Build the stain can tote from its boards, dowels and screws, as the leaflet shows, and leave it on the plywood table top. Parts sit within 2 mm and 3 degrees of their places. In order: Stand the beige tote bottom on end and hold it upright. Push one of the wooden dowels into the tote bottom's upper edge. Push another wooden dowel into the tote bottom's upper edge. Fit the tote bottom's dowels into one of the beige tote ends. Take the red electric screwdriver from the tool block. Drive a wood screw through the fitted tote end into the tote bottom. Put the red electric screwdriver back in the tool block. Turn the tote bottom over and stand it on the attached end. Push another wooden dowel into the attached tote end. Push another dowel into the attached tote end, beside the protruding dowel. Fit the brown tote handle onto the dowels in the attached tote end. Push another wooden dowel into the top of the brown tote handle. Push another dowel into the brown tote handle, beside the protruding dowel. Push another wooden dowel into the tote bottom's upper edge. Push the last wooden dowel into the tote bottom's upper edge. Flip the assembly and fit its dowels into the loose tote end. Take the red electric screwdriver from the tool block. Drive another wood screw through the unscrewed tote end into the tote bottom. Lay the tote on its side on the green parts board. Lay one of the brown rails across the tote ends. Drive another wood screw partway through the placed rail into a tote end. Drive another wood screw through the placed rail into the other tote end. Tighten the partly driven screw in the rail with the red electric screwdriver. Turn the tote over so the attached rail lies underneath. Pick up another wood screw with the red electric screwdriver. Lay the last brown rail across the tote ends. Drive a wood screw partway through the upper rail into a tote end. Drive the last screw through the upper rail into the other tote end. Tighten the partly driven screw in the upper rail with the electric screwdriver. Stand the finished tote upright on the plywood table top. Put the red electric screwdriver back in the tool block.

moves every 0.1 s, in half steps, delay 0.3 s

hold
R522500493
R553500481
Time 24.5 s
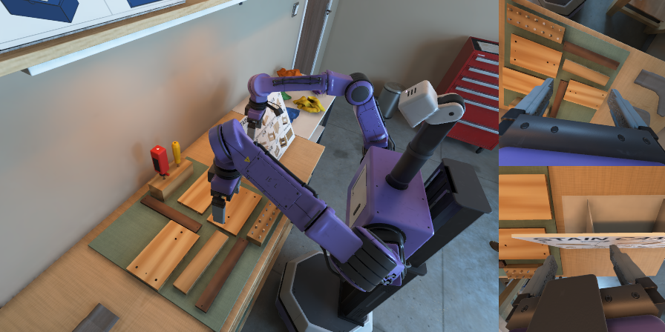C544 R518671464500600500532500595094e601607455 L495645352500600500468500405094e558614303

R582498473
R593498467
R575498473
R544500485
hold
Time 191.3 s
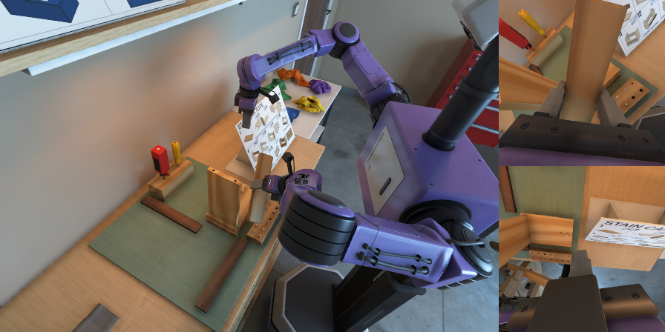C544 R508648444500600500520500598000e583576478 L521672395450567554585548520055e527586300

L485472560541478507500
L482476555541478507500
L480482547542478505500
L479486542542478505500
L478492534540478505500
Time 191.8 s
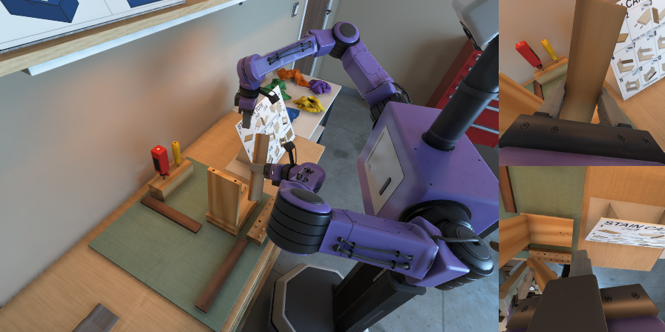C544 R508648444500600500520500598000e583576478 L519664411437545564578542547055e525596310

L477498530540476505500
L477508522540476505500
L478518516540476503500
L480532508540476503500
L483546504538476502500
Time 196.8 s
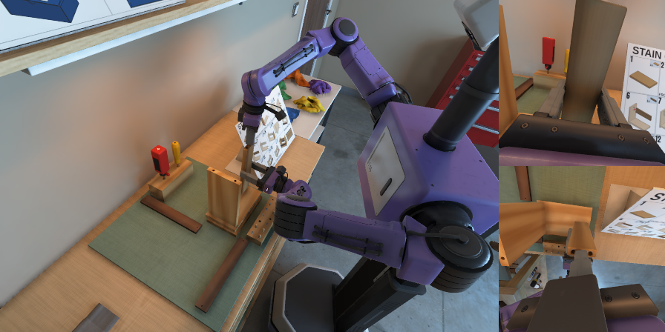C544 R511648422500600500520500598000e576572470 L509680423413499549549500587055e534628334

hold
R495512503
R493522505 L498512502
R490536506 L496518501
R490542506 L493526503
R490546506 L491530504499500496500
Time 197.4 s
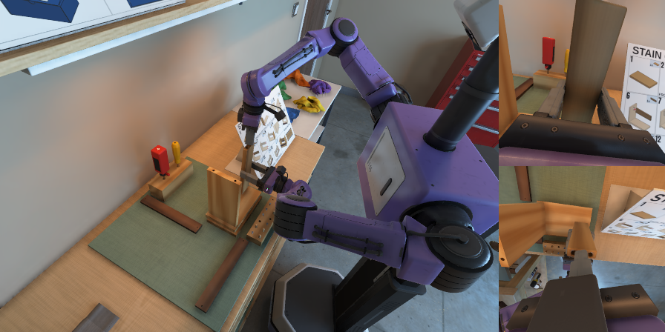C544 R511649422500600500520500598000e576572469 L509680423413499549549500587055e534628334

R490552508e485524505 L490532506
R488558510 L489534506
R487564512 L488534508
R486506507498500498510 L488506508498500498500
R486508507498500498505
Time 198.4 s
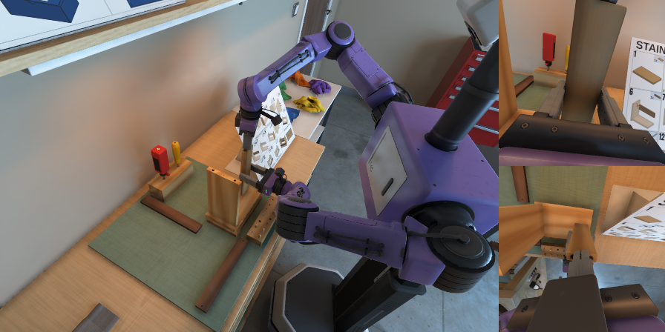C544 R509654422501600500520500598001e574575469 L509683423413500549549500587055e535630334

hold
hold
hold
L503500497
L519502488
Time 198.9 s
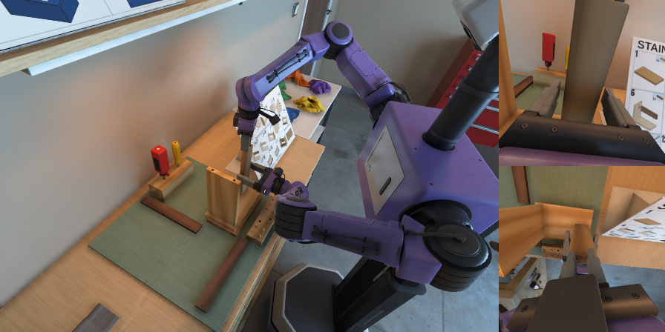C544 R508654423501600500520500598021e573574469 L507683424413500549549500587072e535631335

R504506499 L538502476
R520492492 L556502457
R541480482 L558502441498500500500
R568496468e528484514 L541502415498498498500
R588524454500500502500e523490515 L519502392498498498500
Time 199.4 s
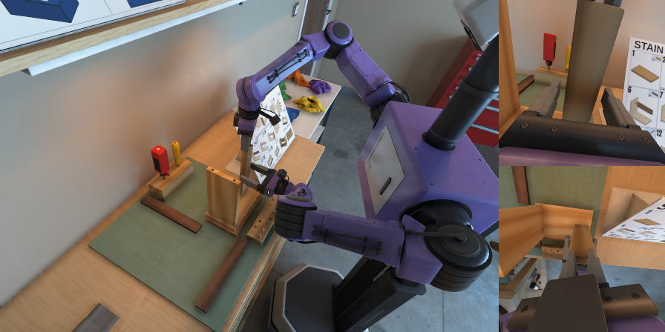C544 R508654423500600500520500598021e574574469 L512683421413500549549499587072e535630334

R592564444e505502507 L494506376498498498500
R582586442e485508493 L477508372498498498500
R566604441e463518480 L464510373498498498500
R555612442e448526468 L460510375
R545618442e438534458 L460510375
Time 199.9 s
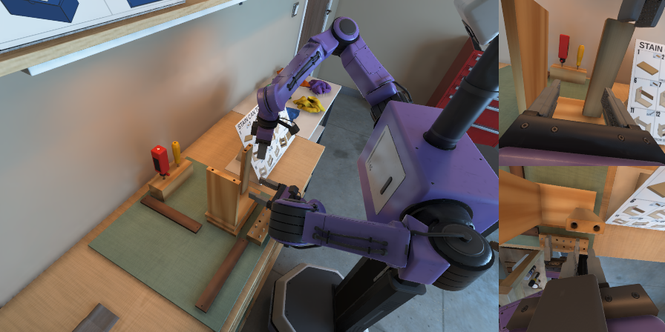C544 R524658415499600500520500598021e578572471 L518684401413502549549500587072e530624328

R539620443500500500500e431542450 L462512375
R535622444e430552446 L460512375
R530622447e431560440 L459514377
R523618462e442566446 L459516377502500502500
R513610476e454566457 L463518379
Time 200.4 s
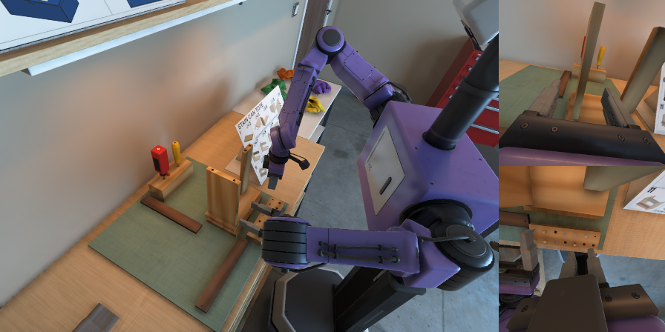C544 R535683403500600500520500598021e567577464 L510686373413503549549500587072e525617311

R506576491 L467520390501500504500
R502540498 L473518408503502505500
L483512439
L492506470502500502500
L498502491
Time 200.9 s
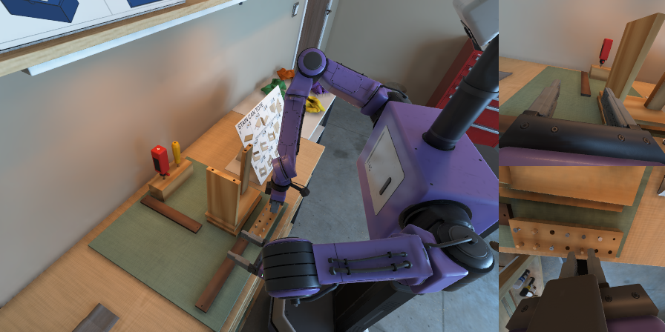C544 R539706396500600501520499598021e555590453 L502689348413502549549500587072e524612297

hold
hold
hold
hold
R500500498
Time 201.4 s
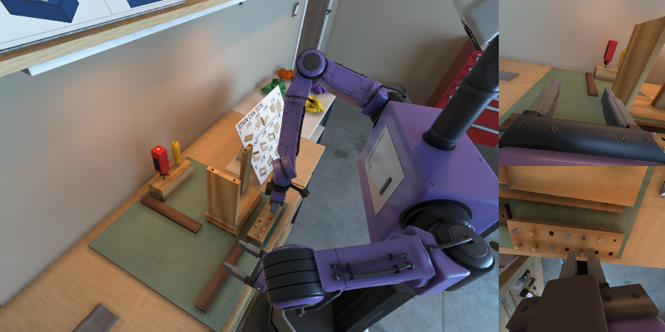C544 R539706396500600500520500598021e554591453 L500691342413500549549500587072e524613293

R501498496
hold
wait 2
R504512501
R508526502
R508534502
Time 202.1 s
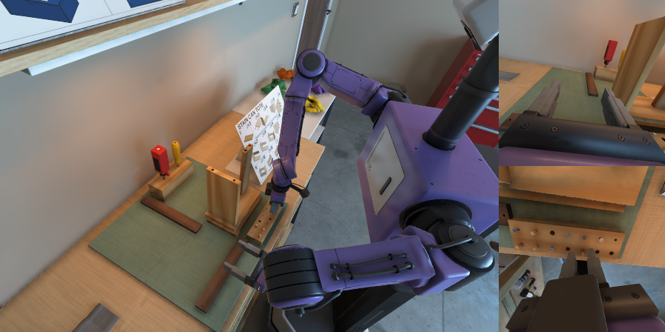C544 R539706396500600500520500598021e554591452 L500691342413500549549500587072e524613293

R504532501
R502522498
hold
hold
hold
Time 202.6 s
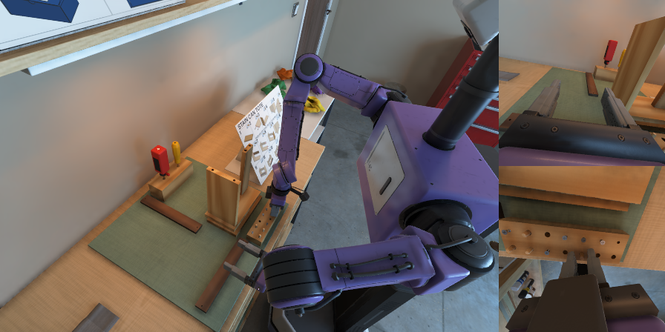C544 R540711396500600500520500598021e553594451 L500691342413500549549500587072e524613293

R500498500500500500479
hold
hold
R500500500
hold
hold
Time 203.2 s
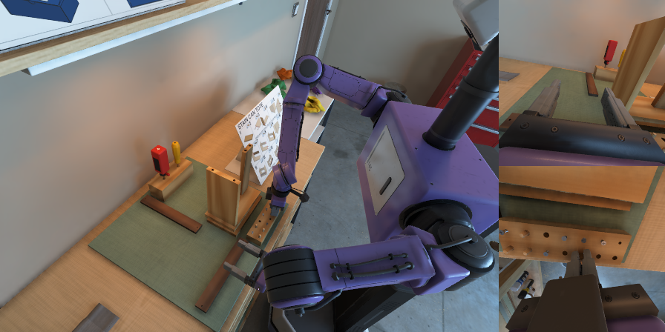C544 R540712396500600500520500598006e553595450 L500691342413500549549500587072e524613293

hold
hold
hold
R500476500e508486512
R498450502e515468518
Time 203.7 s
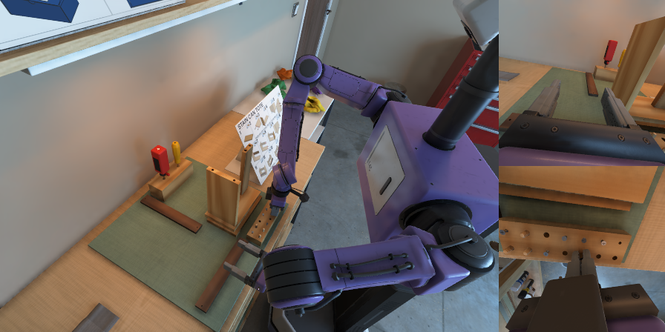C544 R540712396500600500520500598006e553595450 L500691342413500549549500587072e524613293

R493420505e526448530
R485404511e534438532
R477394520500500500500e543436538
R468388526e548438541
R461388530e550446542
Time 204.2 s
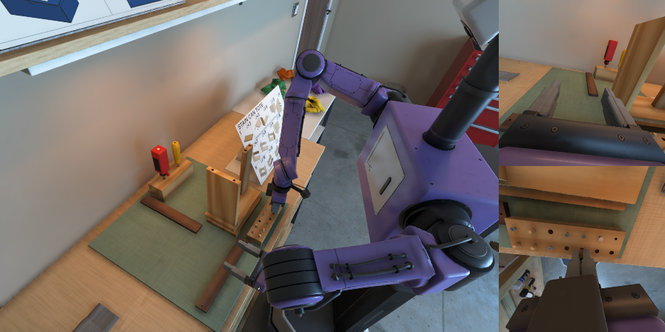C544 R540705396499600500520500598006e555590453 L500691342413500549549500587072e524613293

R456388531e549454537
R452390535e548460533
R451390536e545466528
R449390538e542470523
R449392538e537472518
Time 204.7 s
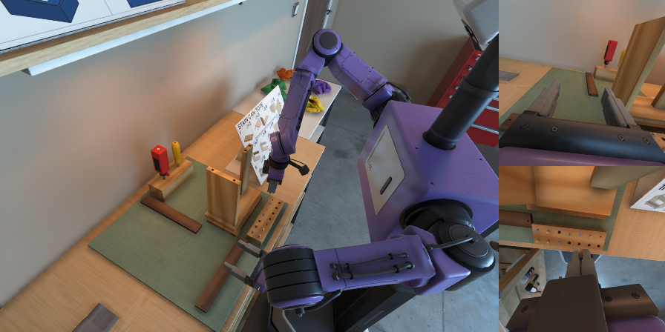C544 R533681401499600500520501598006e565578462 L500691342413500549549500587072e524613293

R446392540e530476511
R446394540e525478506
R442396543e518480502
R442408543e511484496
R449450538e499496496
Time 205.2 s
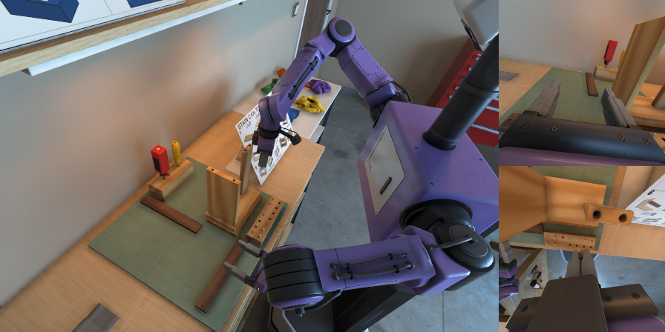C544 R522658409499600500520500598006e574571467 L500691342413500549549500587072e524613293

R461494528e490508498
R478516516e488512499
R490514508
hold
hold
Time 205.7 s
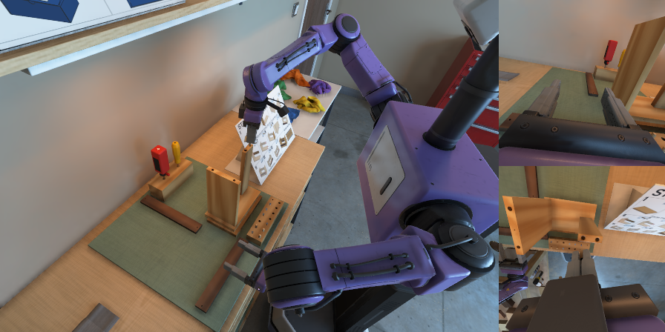C544 R511642417500600500520500598006e576569467 L500691342413500549549500587072e524613293

hold
R498508500
R496518501
R493524503
R495526503
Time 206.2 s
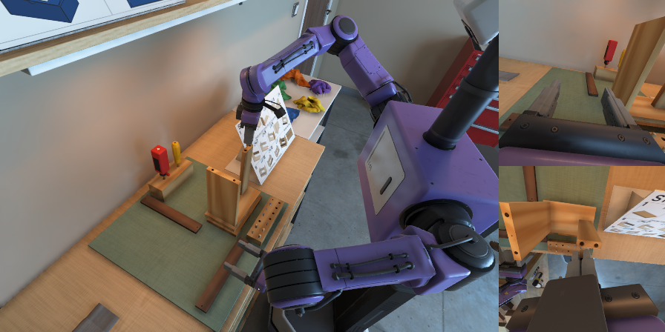C544 R509644418499600500520500598006e575570467 L500691342413500549549500587072e524613293

R498524502
R500522500
R500516500
R500514500
R498512500
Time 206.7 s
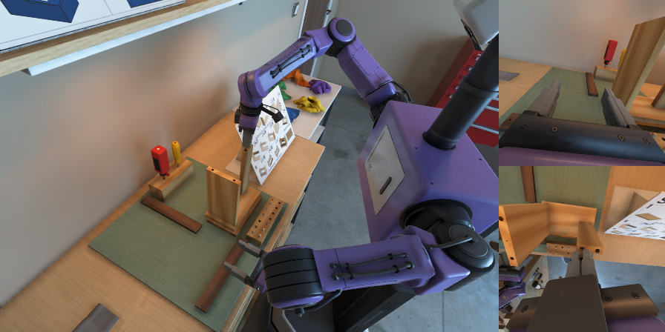C544 R508648419500600500520500598006e574571467 L500691342413500549549500587072e524613293

R498514500
hold
hold
hold
R500510500500500500510
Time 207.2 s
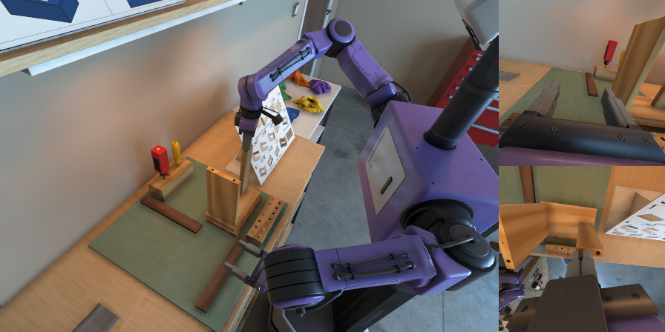C544 R508650419499600500520500598006e573572467 L500691342413500549549500587072e524613293

R500506500
R498496500
R500480500
R502472498e506494501
R502472498e506494501
R500480500e504496501
